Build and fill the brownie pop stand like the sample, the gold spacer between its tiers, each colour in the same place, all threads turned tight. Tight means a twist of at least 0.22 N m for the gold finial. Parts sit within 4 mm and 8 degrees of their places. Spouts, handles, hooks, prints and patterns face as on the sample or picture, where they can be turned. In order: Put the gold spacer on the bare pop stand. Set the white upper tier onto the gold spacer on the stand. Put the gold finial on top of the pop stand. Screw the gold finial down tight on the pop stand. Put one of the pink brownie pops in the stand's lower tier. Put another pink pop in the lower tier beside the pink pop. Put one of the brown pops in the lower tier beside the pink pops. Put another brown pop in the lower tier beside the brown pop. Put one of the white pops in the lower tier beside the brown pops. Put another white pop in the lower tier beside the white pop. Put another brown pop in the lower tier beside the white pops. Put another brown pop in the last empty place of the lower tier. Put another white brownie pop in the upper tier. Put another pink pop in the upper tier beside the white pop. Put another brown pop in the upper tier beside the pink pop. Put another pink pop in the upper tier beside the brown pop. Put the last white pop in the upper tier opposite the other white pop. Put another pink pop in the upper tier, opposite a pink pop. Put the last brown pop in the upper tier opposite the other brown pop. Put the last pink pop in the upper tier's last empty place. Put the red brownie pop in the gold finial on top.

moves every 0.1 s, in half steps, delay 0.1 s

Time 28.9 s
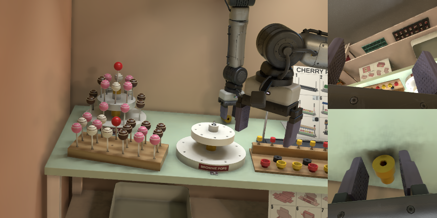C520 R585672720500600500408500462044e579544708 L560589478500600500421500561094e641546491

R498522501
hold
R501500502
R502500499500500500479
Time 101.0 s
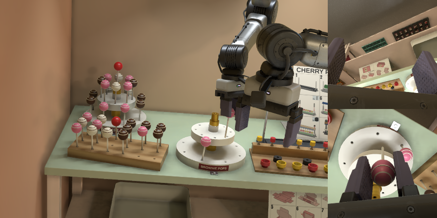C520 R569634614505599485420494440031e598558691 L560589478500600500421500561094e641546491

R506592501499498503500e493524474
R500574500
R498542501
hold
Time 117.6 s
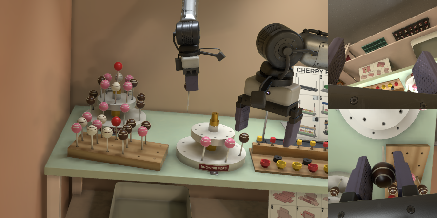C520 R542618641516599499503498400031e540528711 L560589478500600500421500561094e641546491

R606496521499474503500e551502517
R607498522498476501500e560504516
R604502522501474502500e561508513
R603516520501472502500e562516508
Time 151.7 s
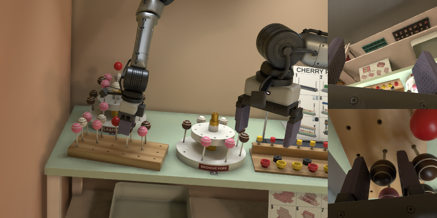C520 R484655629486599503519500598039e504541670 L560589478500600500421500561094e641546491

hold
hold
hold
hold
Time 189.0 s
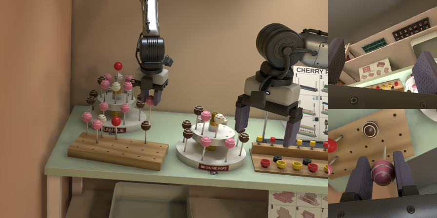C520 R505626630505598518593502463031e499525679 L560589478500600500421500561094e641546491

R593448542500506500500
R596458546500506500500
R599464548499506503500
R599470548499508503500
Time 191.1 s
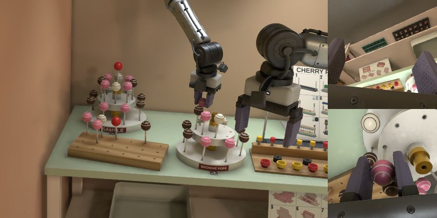C520 R549635651504599515587504450031e511532689 L560589478500600500421500561094e641546491

R500516500
R500512500
R500508500
hold
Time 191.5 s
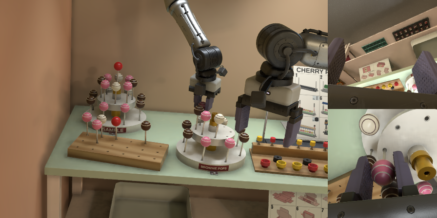C520 R549638651504599515586504450031e512534689 L560589478500600500421500561094e641546491

hold
hold
R501500502501500502509
hold
R500500500
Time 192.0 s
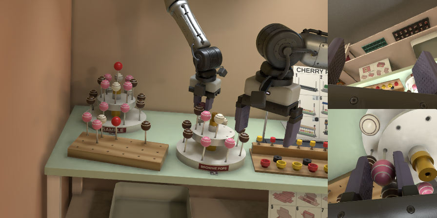C520 R549638651503599515586505450031e513534689 L560589478500600500421500561094e641546491

hold
hold
hold
R500484500
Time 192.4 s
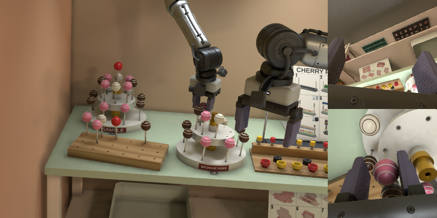C520 R549638651503599515586505450040e512534689 L560589478500600500421500561094e641546491

R500456500
R481442500499496498500
R448446497501490497500
R419464495501488497500
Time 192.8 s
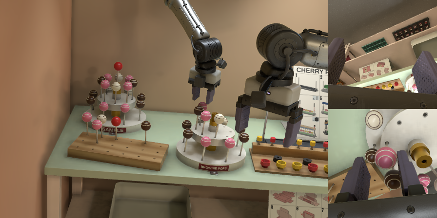C520 R544628651503599515588504453040e507525689 L560589478500600500421500561094e641546491

R402490496501490497500
R399508498501490497500
R395512496500490500500
R395512496500490500500
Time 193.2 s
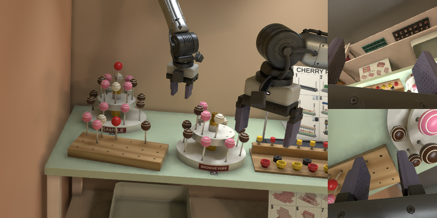C520 R526628650504599516591503459040e502518688 L560589478500600500421500561094e641546491

R395514498500490500500
R396514497501490497500
R395512498501490497500
R395512496499490498500
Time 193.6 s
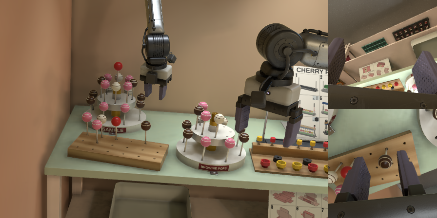C520 R501631649504599516594502466040e499515685 L560589478500600500421500561094e641546491

R396512497500490500500
R397514495500490500500
R395514496500490500500
R398520496502490499500
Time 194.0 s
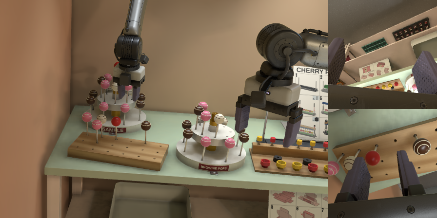C520 R479634648504599516596501473040e498520681 L560589478500600500421500561094e641546491

R404530497502488499500
R426546495499488498500e502558454
R457558499500490500500
R483552499
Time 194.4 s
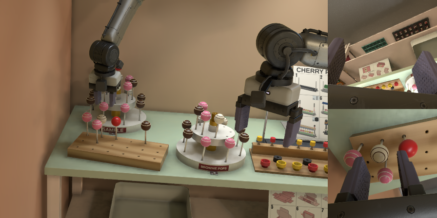C520 R464640648504599516598499479040e498528675 L560589478500600500421500561094e641546491

R498530501
hold
hold
hold
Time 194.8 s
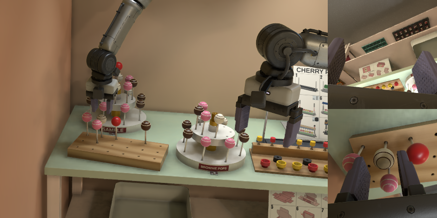C520 R463646648503599517598500481040e500534670 L560589478500600500421500561094e641546491

hold
R500520496502500499500
R499540491503500498500
R502548489503500498500
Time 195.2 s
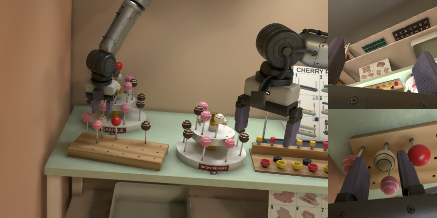C520 R463650647504598518598500481040e501539667 L560589478500600500421500561094e641546491

R500540496
R498522501
R500508500
hold
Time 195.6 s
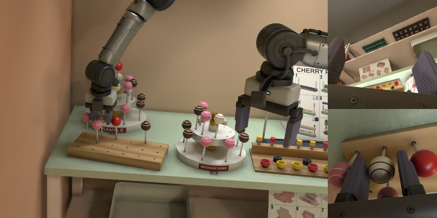C520 R463655646504598519598499481040e503544663 L560589478500600500421500561094e641546491

R500500500501500502494
hold
hold
hold
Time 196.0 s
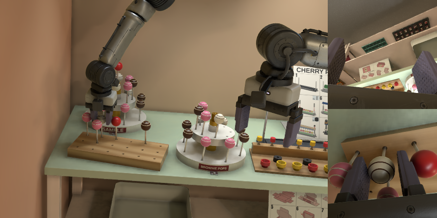C520 R463655646504598519598500481039e503544663 L560589478500600500421500561094e641546491

hold
hold
hold
hold
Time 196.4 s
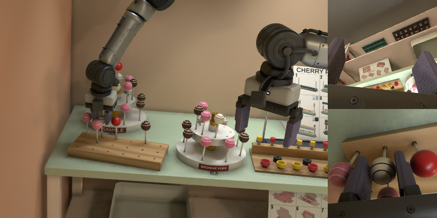C520 R463655646504598519598500481034e503544663 L560589478500600500421500561094e641546491

R500500500500500500496
hold
hold
hold
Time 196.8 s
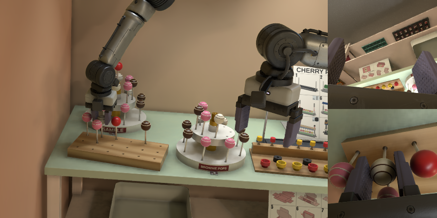C520 R463655646504598519598500481031e503544663 L560589478500600500421500561094e641546491

hold
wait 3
R499474498
R499446498
R497418502
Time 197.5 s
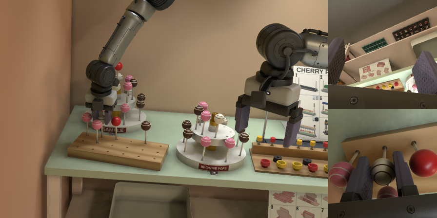C520 R463654646504598519598500481030e502542664 L560589478500600500421500561094e641546491

R501406502
R510400501499502498500
R524406501499506498500
R558430506500516500500
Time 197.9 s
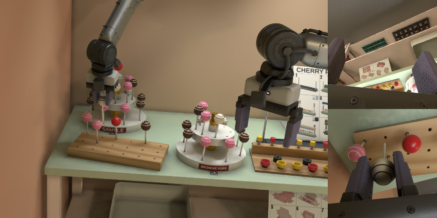C520 R464632646504598519598500480030e496521677 L560589478500600500421500561094e641546491

R590458507498526501500
R608474509498532501500
R608478509497532502500
R608478509497532502500
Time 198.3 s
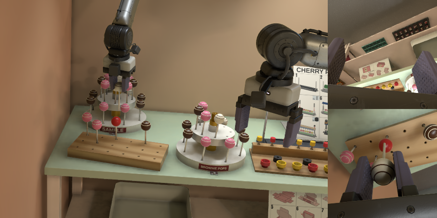C520 R482623648505598518593502462030e497509684 L560589478500600500421500561094e641546491

R610478508498532501500
R608478509498532501500
R606478511498532501500
R606478511498532501500
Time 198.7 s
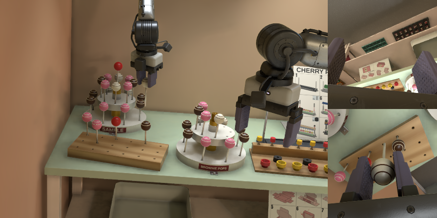C520 R505619650507599514582503442030e497503686 L560589478500600500421500561094e641546491

R607476508499532503500
R607476508498532504500
R606478511497532502500
R606478511498532501500
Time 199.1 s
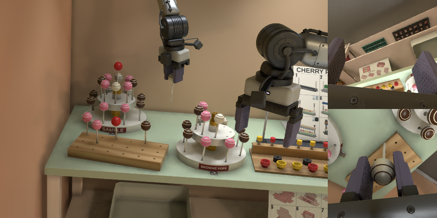C520 R527614652508599511567503426030e498502688 L560589478500600500421500561094e641546491

R605478509499532503500
R605478509499532503500
R601482509498532501500
R583510507498526501500
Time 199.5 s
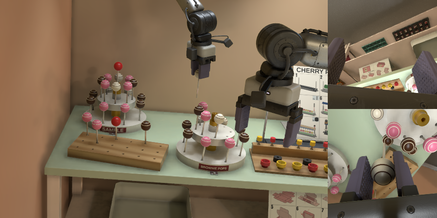C520 R549609654508599508548503412030e502509691 L560589478500600500421500561094e641546491

R560544505498518501500e530570507
R533578503e531576500
R510596501e530572495
R500590500e529562493
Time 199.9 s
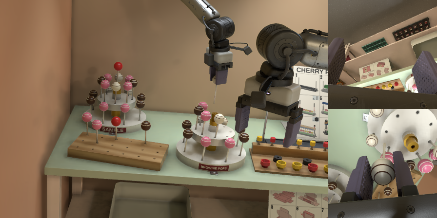C520 R560620655508599506538503408030e508524691 L560589478500600500421500561094e641546491

R500572500500500500500e522548493
R497540499
hold
hold
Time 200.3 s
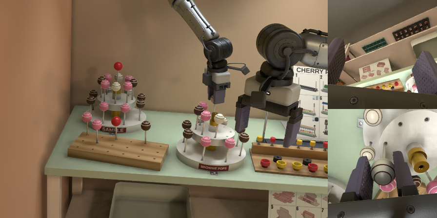C520 R560633655508599506538503408030e511530690 L560589478500600500421500561094e641546491

hold
R499500498
R498502497
R500504496
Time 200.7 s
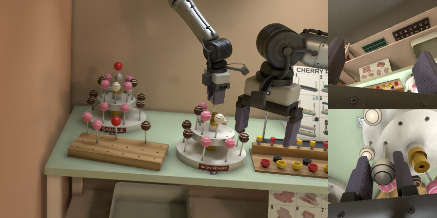C520 R559633654508599506538503408030e511530690 L560589478500600500421500561094e641546491

R501506497
R500512500
R498516501
R498518501
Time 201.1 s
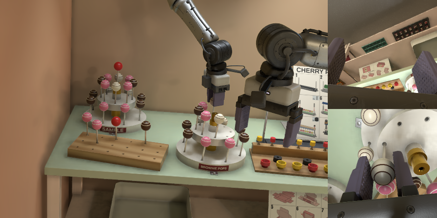C520 R559635654508599506538503408030e512531690 L560589478500600500421500561094e641546491

R500516500
R500516500
R500514500
hold
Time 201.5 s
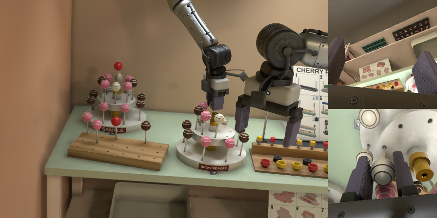C520 R559638654508599506538503408030e513533689 L560589478500600500421500561094e641546491

hold
hold
R500502500500500500509
hold
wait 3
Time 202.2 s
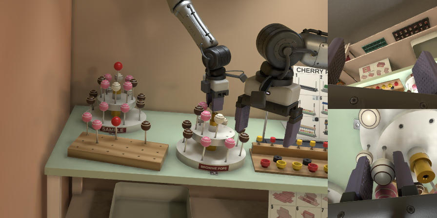C520 R559639654508599506538503408038e513534689 L560589478500600500421500561094e641546491

hold
R500494500
R499468498500502500500
R492444498
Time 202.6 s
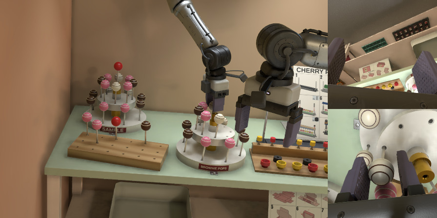C520 R559636654508599506538503407039e512533690 L560589478500600500421500561094e641546491

R460440493499506503500
R427454485498508504500
R402476477498510504500
R396494478499510503500
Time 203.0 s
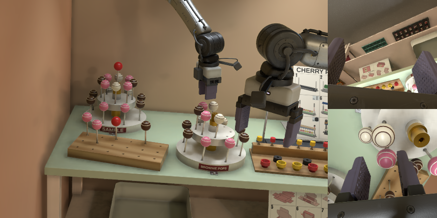C520 R546627651507600505533503406039e505521689 L560589478500600500421500561094e641546491

R394504475499508503500
R392504476498508501500
R392504476498508501500
R392504479499508503500
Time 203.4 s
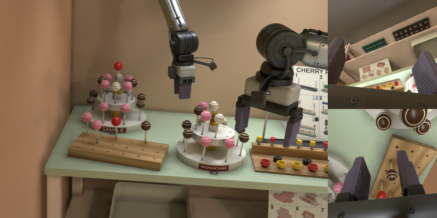C520 R524627646506600504527502404039e500514687 L560589478500600500421500561094e641546491

R393504478498508504500
R393504478498508504500
R393504478499508503500
R392504476499508503500
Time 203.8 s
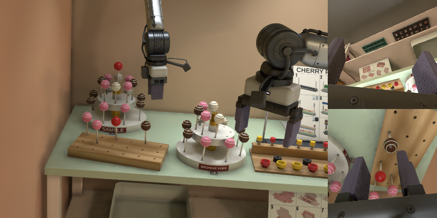C520 R504628642504600503522502402039e498513685 L560589478500600500421500561094e641546491

R392504476499508503500
R393504478499508503500
R395504477498508504500
R398510477498510504500e492528469
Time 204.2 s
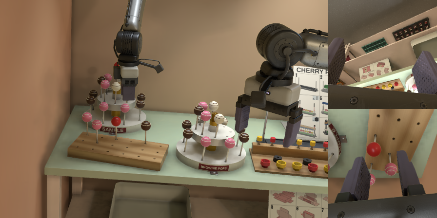C520 R482629637503600502516501401039e497515681 L560589478500600500421500561094e641546491

R412538480498510504500
R431564485498510504500
R466578491499508503500
R487572499499506503500
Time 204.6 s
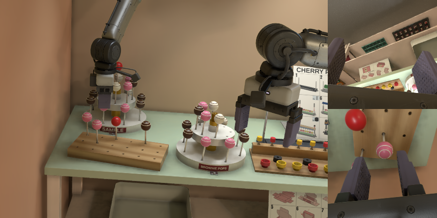C520 R465638634501600500509500400039e497525674 L560589478500600500421500561094e641546491

R500546500
R502518503
hold
hold
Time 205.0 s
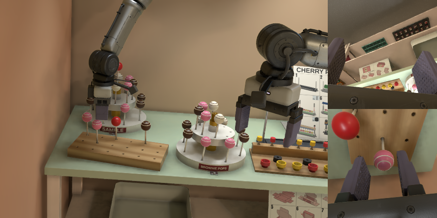C520 R464646634500600500507500400039e499534669 L560589478500600500421500561094e641546491

R496520500500500496500
R490540499500500493500
R493546497500500493500
R497538499
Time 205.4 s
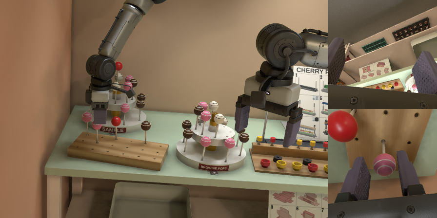C520 R463651634503600500507499400039e500539666 L560589478500600500421500561094e641546491

R498522501502500499500
hold
hold
R498500501500500500494
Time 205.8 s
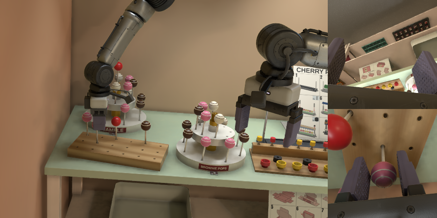C520 R463655633505600500507500400039e502544661 L560589478500600500421500561094e641546491

hold
R500502500
hold
hold
